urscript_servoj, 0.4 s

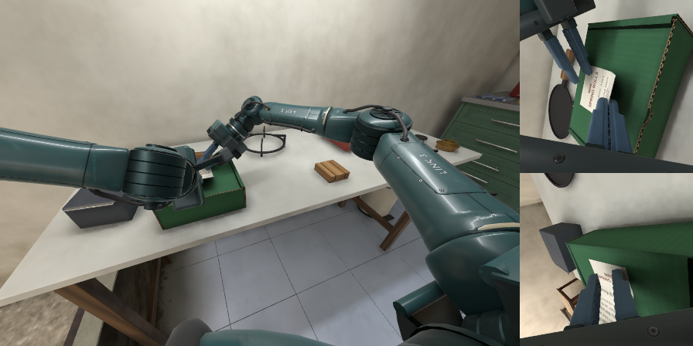R joints 98 26 -99 64 -35 64 26, 571 -20 99, -6 77 -64, -3 -64 -77, 16. L joints 123 19 -113 121 -123 68 21, 478 5 113, 76 -14 -63, -64 -1 -77, 0. Torso joints 248. Base. Head -19 36. Camera 112 -29 373, 77 -27 -58, -33 -94 0
servoj([1.7034, 0.4542, -1.7241, 1.1237, -0.6167, 1.1138, 0.4507]) # right
rq_move(219) # right
servoj([2.1381, 0.3342, -1.9661, 2.1114, -2.1419, 1.1859, 0.3618]) # left
rq_move(255) # left
set_torso([0.248])
set_base([0.000, 0.000, 0.0000])
set_head([-0.3358, 0.6212])

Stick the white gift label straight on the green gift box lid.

servoj([1.6985, 0.4529, -1.7263, 1.1236, -0.6191, 1.1119, 0.4493]) # right
rq_move(217) # right
servoj([2.1369, 0.3305, -1.9663, 2.1146, -2.1535, 1.1906, 0.3728]) # left
rq_move(222) # left
set_base([0.000, 0.000, -0.0001])
